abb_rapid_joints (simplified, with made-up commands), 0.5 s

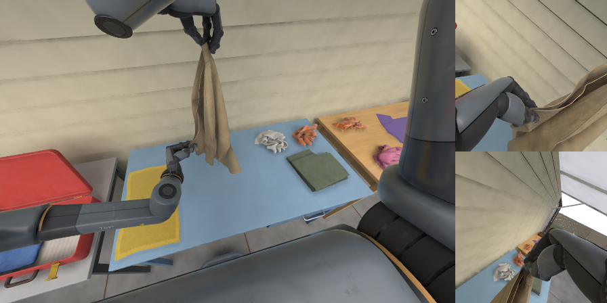R joints 147 33 -121 93 105 -99 140, 591 -81 1551, 31 -23 -92, 23 -92 31, 0, tips 16 40 123, 24 49 124, 6 52 124, -13 48 121. L joints 53 59 -97 125 -35 -71 -162, 515 21 1259, 61 -76 -22, -77 -64 6, 0, tips 17 -36 125, 24 -51 125, 6 -52 126, -13 -48 120. Torso joints 937. Base. Head -14 52. Camera 124 -19 1686, 60 -15 -78, -25 -97 0
T_ROB_R: MoveAbsJ [146.8,33.3,-120.9,93.2,104.7,-99.0,139.7], v10, fine, tool0;
T_ROB_R: g_MoveTo 0.0;
T_ROB_R: Set_thumb [15.6,39.8,122.9];
T_ROB_R: Set_index [23.7,49.2,124.4];
T_ROB_R: Set_middle [5.6,52.0,124.3];
T_ROB_R: Set_ring [-12.6,47.6,121.3];
T_ROB_L: MoveAbsJ [53.3,59.3,-97.0,125.3,-35.2,-71.3,-161.9], v10, fine, tool0;
T_ROB_L: g_MoveTo 0.0;
T_ROB_L: Set_thumb [16.7,-36.0,125.3];
T_ROB_L: Set_index [23.8,-50.9,125.1];
T_ROB_L: Set_middle [5.6,-51.7,126.4];
T_ROB_L: Set_ring [-12.7,-48.0,120.5];
Set_torso [937.5];
Set_base [0.0,0.0,0.0];
Set_head [-14.3,51.6];

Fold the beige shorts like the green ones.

T_ROB_R: MoveAbsJ [148.3,38.2,-122.2,101.8,99.0,-93.8,138.2], v80, fine, tool0;
T_ROB_R: Set_thumb [20.5,66.6,110.1];
T_ROB_R: Set_index [22.3,32.8,116.7];
T_ROB_R: Set_middle [5.6,44.3,120.5];
T_ROB_R: Set_ring [-13.1,48.1,120.8];
T_ROB_L: MoveAbsJ [57.7,74.9,-95.8,123.2,-46.6,-40.4,-153.2], v150, fine, tool0;
T_ROB_L: Set_thumb [20.8,-72.0,109.3];
T_ROB_L: Set_index [21.9,-31.0,116.4];
T_ROB_L: Set_middle [5.6,-39.3,120.3];
T_ROB_L: Set_ring [-12.2,-47.9,120.4];
